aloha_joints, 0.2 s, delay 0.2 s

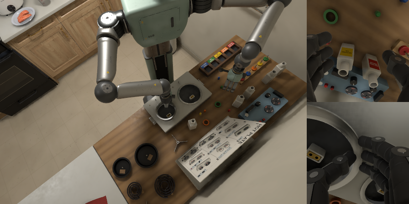R joints 86 20 -117 115 -62 -9 24, 352 -56 107, -11 6 -99, -92 38 12, 5, tips 0 -11 144, 23 9 146, 0 12 146, -23 7 146. L joints 95 70 -111 124 -75 -8 101, 393 345 185, 0 0 -100, -75 66 0, 73, tips 0 46 145, 23 -45 147, 0 -45 147, -23 -45 147. Torso joints 918. Base. Camera 826 -131 1204, -41 -1 -91, 26 96 -13
[1.651, 1.220, -1.941, 2.163, -1.309, -0.143, 1.766, 0.58, 0.000, 0.046, 0.145, 0.023, -0.045, 0.147, 0.000, -0.045, 0.147, -0.023, -0.045, 0.147, 1.500, 0.354, -2.040, 2.005, -1.081, -0.160, 0.416, 0.04, 0.000, -0.011, 0.144, 0.023, 0.009, 0.146, 0.000, 0.012, 0.146, -0.023, 0.007, 0.146, 0.918, 0.000, 0.000, 0.000]

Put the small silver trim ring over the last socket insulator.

[1.651, 1.221, -1.942, 2.164, -1.308, -0.144, 1.765, 0.59, 0.000, 0.047, 0.145, 0.023, -0.045, 0.147, 0.000, -0.045, 0.147, -0.023, -0.045, 0.147, 1.485, 0.376, -2.035, 1.966, -1.057, -0.104, 0.356, 0.00, 0.000, 0.014, 0.130, 0.023, -0.005, 0.139, 0.000, -0.005, 0.138, -0.023, -0.008, 0.138, 0.918, 0.000, 0.000, 0.000]
